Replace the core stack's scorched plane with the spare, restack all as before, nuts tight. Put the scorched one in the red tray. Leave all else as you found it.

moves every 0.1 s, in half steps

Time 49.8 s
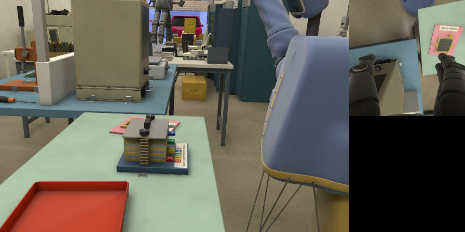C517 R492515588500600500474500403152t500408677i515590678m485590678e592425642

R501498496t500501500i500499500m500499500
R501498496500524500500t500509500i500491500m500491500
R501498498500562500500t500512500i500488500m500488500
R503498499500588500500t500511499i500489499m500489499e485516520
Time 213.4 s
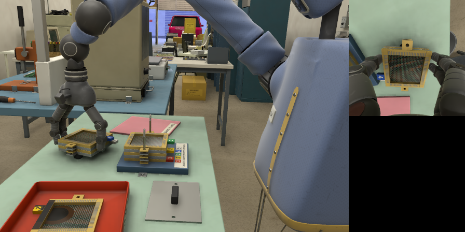C517 R437583457500600500407500537112t500432677i515567678m485566678e498447538

Rt500508500i500490500m500494500
Rt500499501i500497500m500496501
Rt500513502i500488501m500486501
Rt500527500i500479500m500476500
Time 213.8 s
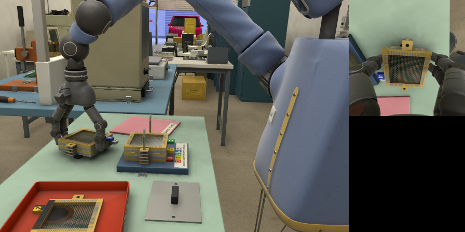C517 R437583457500600500407500537108t500432677i515563678m485563678e498447538

Rt500532499i500476500m500474499
Rt500534498i500473498m500471498
Rt500535497i500472498m500470498
hold
Rt500534497i500474498m500472498
Rt500532498i500475499m500473498
R502496500t500529499i500477499m500475499
R502486500t500527499i500479499m500477499
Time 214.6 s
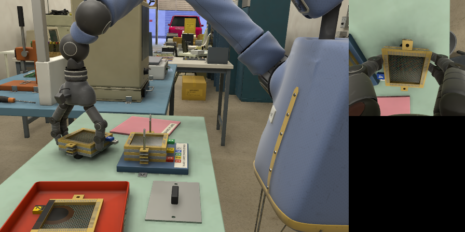C517 R437583457500600500407500537107t500433677i515562678m485562678e498447538

R504470498t500526499m500478499
R504444498500496500500t500525500i500481500
R504422498500492500500t500522500i500483500m500481500
R504402498500488500500t500521500m500482500
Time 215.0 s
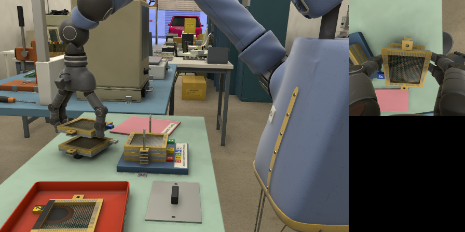C517 R437571457500600499406500533107t500433677i515562678m485562678e503442539

R508394495502486500500i500484500
R531414489502486500500t500522500e547456490
R561448483502486498500e540466501
R590476476500486498500e535476513
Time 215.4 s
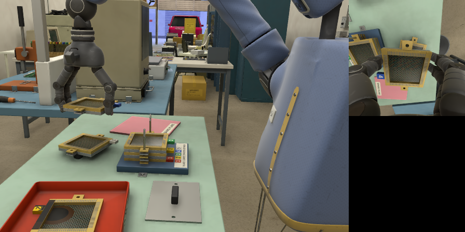C517 R445556455500600500403500523107t500432677i515562678m485562678e513433539

R610490471500486500500
R622496468500484500500t500524500i500483500m500481499
R624498465500484498500
R618498468500484498500
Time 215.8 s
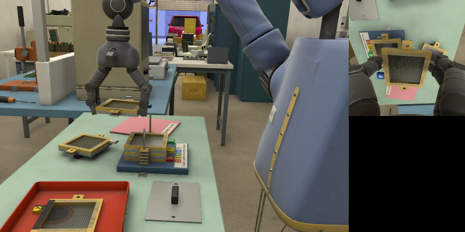C517 R470556449499600500401499512107t500433677i515562678m485562678e521429543

R606500471502486498500t500523500e520486504
R582506477500490498500e512492499
R557512481500492498500
R529516489
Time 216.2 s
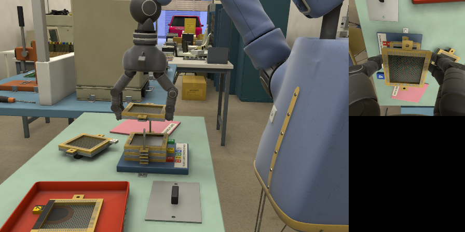C517 R485558445499600500400499505107t500432677i515562678m485562678e524426543

R512516495
R504510498
R504504498500500498500t500522500m500482500
hold
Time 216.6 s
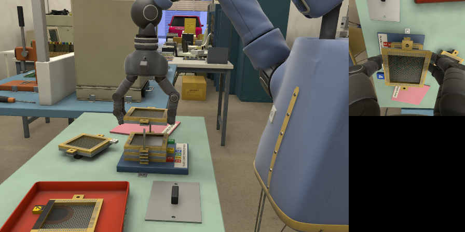C517 R486560445500600500400500505107t500432677i515562678m485562678e522427543

hold
hold
R502506500500498500500
R504512500500496500500
R504516500
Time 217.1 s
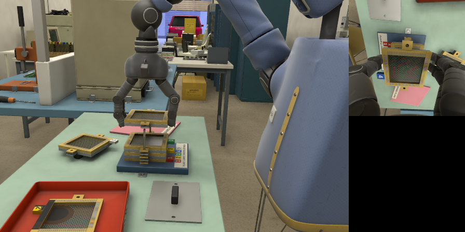C517 R486561445501600499400501503107t500432677i515562678m485562678e521428543

R504514498
hold
R502506498t500523500m500481500
Rt500525500i500481500m500480500
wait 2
R502500498
R502494498
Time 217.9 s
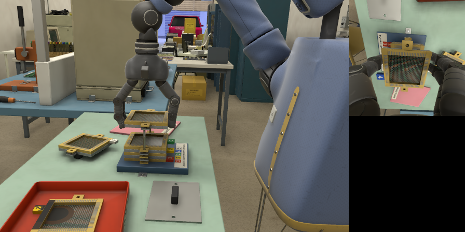C517 R486562445500600500400500503107t500433677i515562678m485562678e521428542

R502490498
R502486498
hold
hold
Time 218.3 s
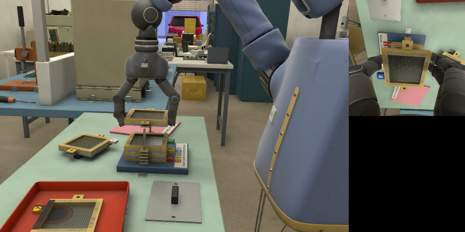C517 R486561445500600499400500503107t500433677i515562678m485562678e522428543

R502496498
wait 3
R502504498502500502500
R502510500
R502512498
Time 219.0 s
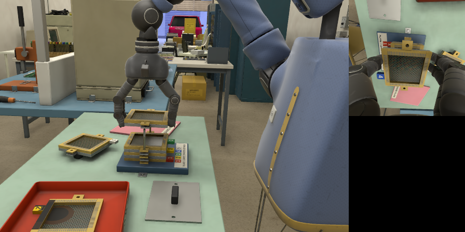C517 R486562445500600500400500503107t500433677i515562678m485562678e521428542

R502508498
R502506498
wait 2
R502500498
R502494498
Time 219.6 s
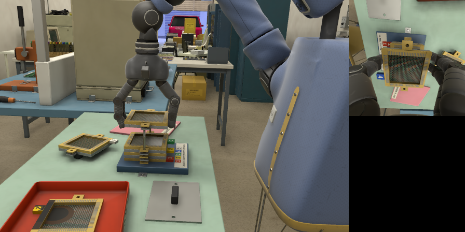C517 R486562445500600500400500503107t500433677i515562678m485562678e521428542

R500490498e506496501
R500488498e508494501
R502490498
R502494496
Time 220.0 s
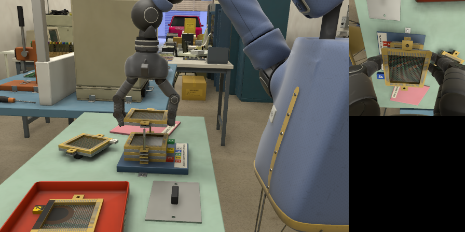C517 R486561445500600500400500503107t500433677i515562678m485562678e522427542

hold
R502496498
hold
hold
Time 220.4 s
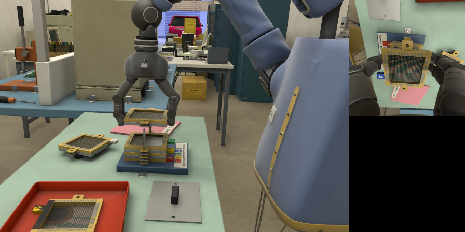C517 R486561445500600500400500503107t500433677i515562678m485562678e522427542

R502504498
R502508498
R502512498
R502510498
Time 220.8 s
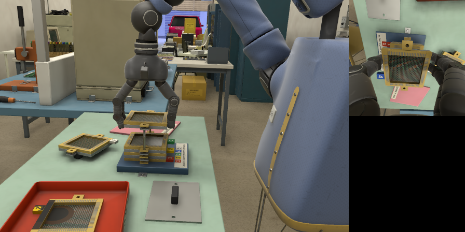C517 R486563445500600500400500503107t500433677i515562678m485562678e521428542

hold
hold
hold
R502508498
R502520498
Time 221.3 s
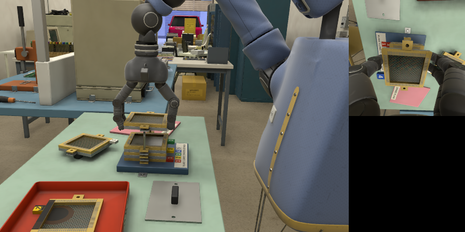C517 R486564445500600500400500503107t500433677i515562678m485562678e520429541

R502528498
R502530498
R502532498
R502532498
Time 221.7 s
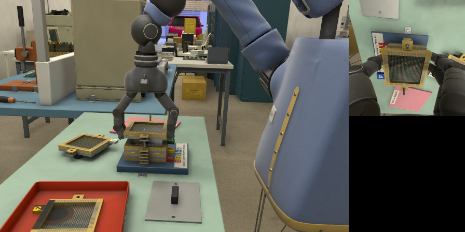C517 R486571445500600500400500503107t500433677i515562678m485562678e515432540

R502526498e484512497
R502516500e490508499
R502506500e494504503
Re496502504
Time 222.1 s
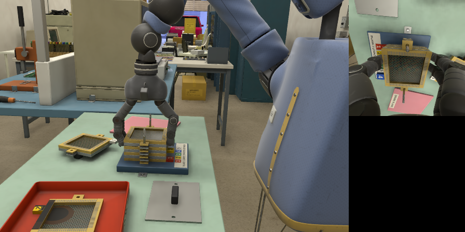C517 R486575445500600500400500503107t500433677i515562678m485562678e513433539

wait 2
Rt500513501i500490501m500490500
Rt500501500i500500501m500500501
Rt500499500i500501500m500501500
Rt500497500i500502500m500502500
Rt500496500i500503500m500503500
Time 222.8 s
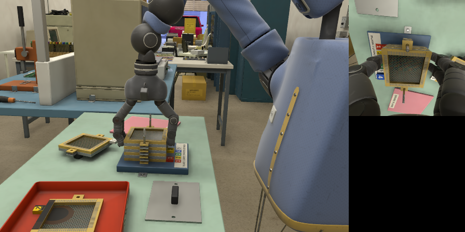C517 R486575445500600500400500503112t500430676i515564678m485564678e513433539

Rt500493500i500508500m500508500
Rt500494500i500509500m500510500
Rm500507500
Rt500499500
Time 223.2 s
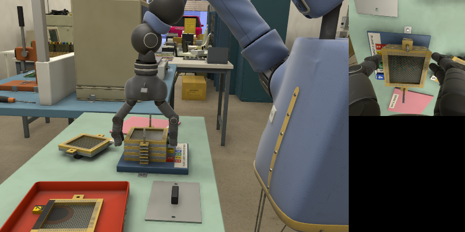C517 R486575445500600500400500503128t500423677i515573679m485574678e513433539

hold
Rt500501500
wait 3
R502484498498502500500
R502468498
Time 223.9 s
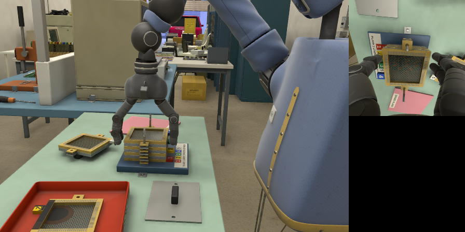C517 R485574445500600499400500504127t500424676i515574678m485574678e514433540

R502442498500506500500e532480517
R502424500500510498500e542474517
R494416501500514500500
R479424508500514500500
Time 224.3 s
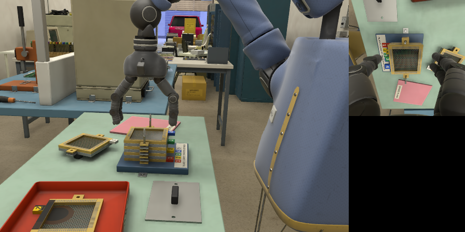C517 R484559446500600499401500511127t500424676i515574678m485574678e522428544

R445450519500514500500
R414478531502516500500
R395496539502518500500e480514498
R387500540500518500500e476516496
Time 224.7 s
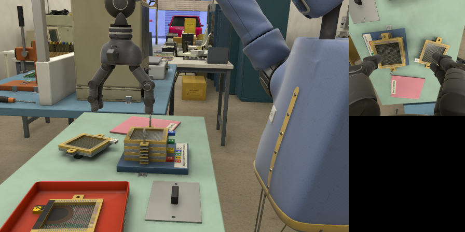C517 R466554452501600499403501523127t500424676i515574678m485574678e521429546

R387498542500518500500
R391498541502518502500
R407504534502516502500
R428510524502512502500
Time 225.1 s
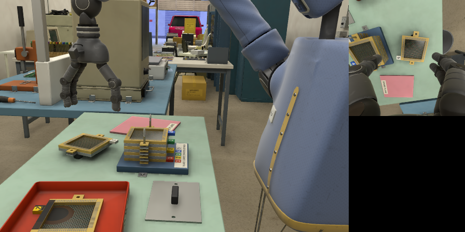C517 R444555461502600499406502534127t500424676i515574678m485574678e516433544

R455516516500508504500
R477522508500504504500
R490532503
R498538498
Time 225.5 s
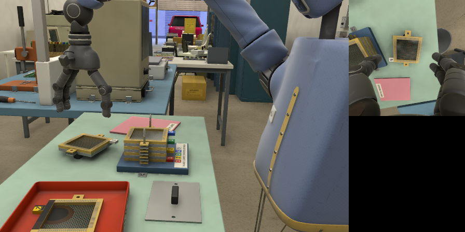C517 R439561462500600499407501537127t500424676i515574678m485574678e511436544

R502542498
R502544498
R502544498e478518496
R502542498e478518496
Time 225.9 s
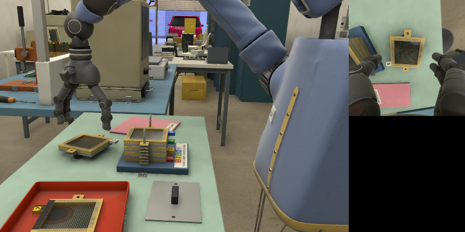C517 R439570462500600499407501537127t500424676i515574678m485574678e507440544

R502542498
R502540498
R502534498
R504524498
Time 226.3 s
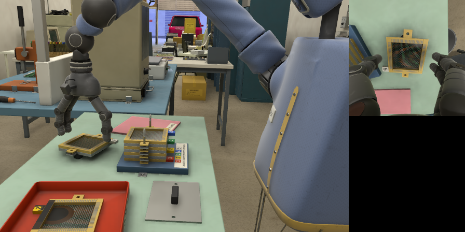C517 R439579462500600499407501537127t500424676i515574678m485574678e503443544

R504512498
R502504498
hold
hold
hold
